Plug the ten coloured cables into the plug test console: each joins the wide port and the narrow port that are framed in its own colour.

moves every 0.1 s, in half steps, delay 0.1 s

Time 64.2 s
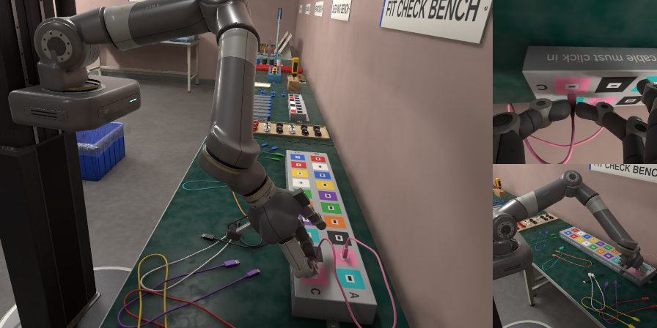C523 R540609396561579507502489599005t500482659i530594677m500510661r470594677e489499472

R498508500
R500506502
R500506500
R500506500
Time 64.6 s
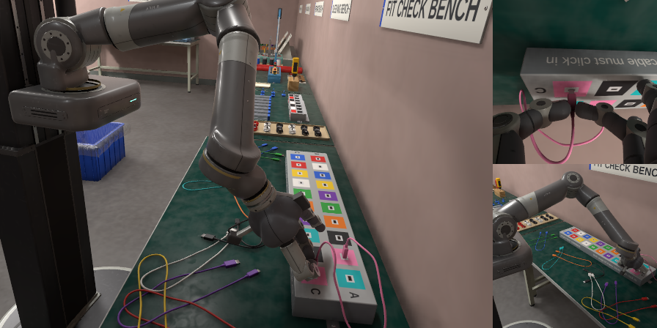C523 R540611396561579508501489599005t500482659i530594677m500510661r470594677e489500471

R500506500
Rt500508495m500489494
Rt500510494m500487492
Rm500485492
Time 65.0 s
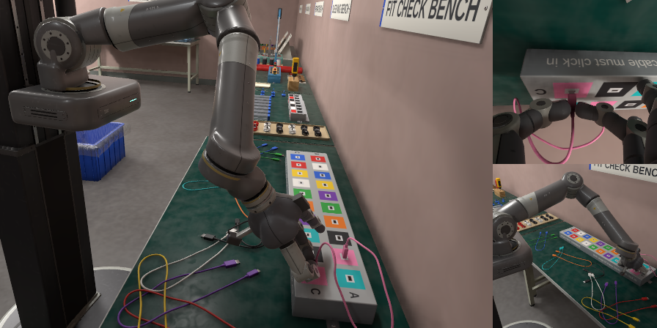C523 R540611396561579508501489599005t500482659i530594677m500510660r470594677e489500471

Rt500512493m500484490
Rm500483490
Rt500516490i500503499m500477485r500503499
R500508502500500498500t500523484m500468475
